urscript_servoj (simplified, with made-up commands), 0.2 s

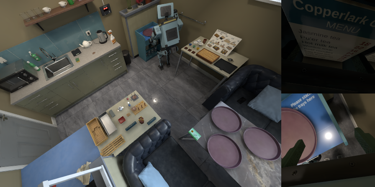R joints 142 21 -84 77 87 -97 57, 634 -114 992, 29 -2 -96, -4 -100 1, 110. L joints 70 10 -96 57 -22 -59 117, 554 110 409, 80 14 -58, 17 -98 0, 100. Torso joints 275. Base. Camera -1799 1237 2222, 49 -11 -86, -38 -92 -10
right: servoj([2.4722, 0.3668, -1.4603, 1.3363, 1.5264, -1.6953, 1.0035])
right: rq_move(1)
left: servoj([1.2274, 0.1778, -1.6831, 0.9895, -0.3857, -1.0327, 2.0465])
left: rq_move(24)
set_torso([0.275])
set_base([0.000, 0.000, 0.0000])

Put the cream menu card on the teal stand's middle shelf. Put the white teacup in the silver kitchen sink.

left: servoj([1.2192, 0.1609, -1.6827, 0.9485, -0.3981, -1.0130, 2.0608])
left: rq_move(35)
